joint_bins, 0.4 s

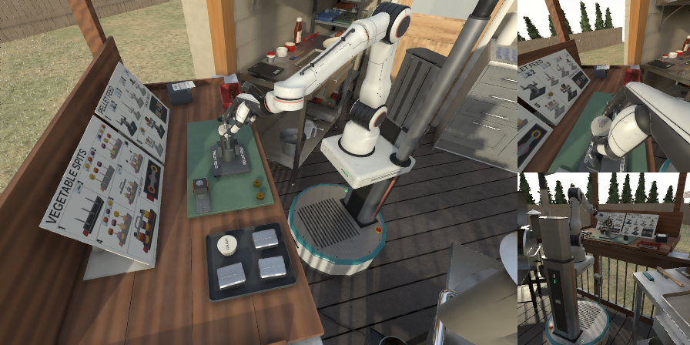R joints -15 5 108 -79 75 133, 667 -45 1120, 64 -11 -76, -17 -99 0, 32, tips 22 30 177, 22 102 178, 9 64 89, -14 61 80, -31 60 72. Torso joints 492. Base. Camera 819 696 1649, -25 -66 -71, -94 35 0

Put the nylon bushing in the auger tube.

123 131 92 130 156 91 85 128 119 128 128 137 128 128 128 134 128 127 133 127 128 129 128 128 128 128
